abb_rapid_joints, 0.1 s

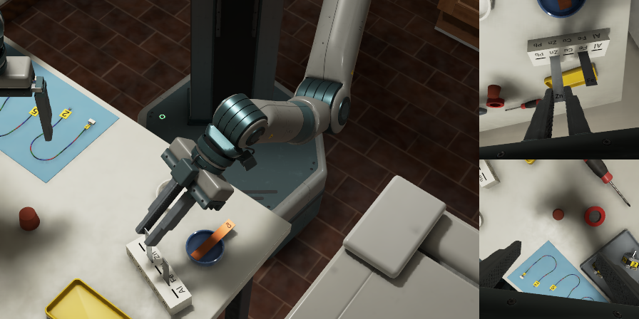R joints 108 64 -96 102 -80 98 -142, 561 -432 214, 0 0 -100, 0 -100 0, 128. L joints 48 -11 -31 88 31 -88 171, 708 -190 119, 39 -59 -71, 83 55 0, 18. Torso joints 639. Camera 1414 -118 1309, -59 6 -81, 4 100 5
T_ROB_R: MoveAbsJ [108.4,64.1,-96.1,102.2,-80.0,98.5,-141.6], vmax, fine, tool0;
T_ROB_R: g_MoveTo 128.0;
T_ROB_L: MoveAbsJ [48.4,-10.8,-31.1,87.6,30.7,-87.9,170.8], vmax, fine, tool0;
T_ROB_L: g_MoveTo 18.1;
Set_torso [639.4];

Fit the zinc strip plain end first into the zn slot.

T_ROB_L: MoveAbsJ [47.2,-10.5,-31.3,87.3,30.3,-86.5,170.1], vmax, fine, tool0;
T_ROB_L: g_MoveTo 10.3;
